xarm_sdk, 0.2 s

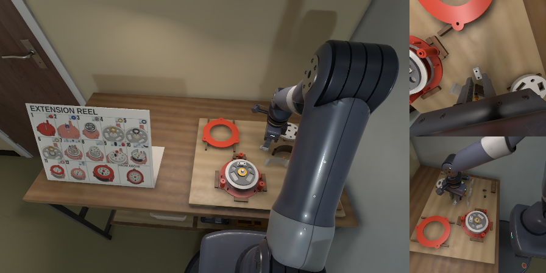R 517 -58 871, 1 1 -100, 97 -25 0, 23. Base. Camera 17 159 1511, 62 5 -78, 7 -100 0
arm.set_servo_cartesian([517.1, -57.9, 870.5, 179.8, -0.5, 75.5])
arm.set_gripper_position(175)
base.move(0.0, 0.0, 0.0)

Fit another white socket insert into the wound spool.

arm.set_servo_cartesian([517.7, -57.6, 859.5, 179.8, -0.5, 75.5])
base.move(-0.1, 0.0, 0.0)
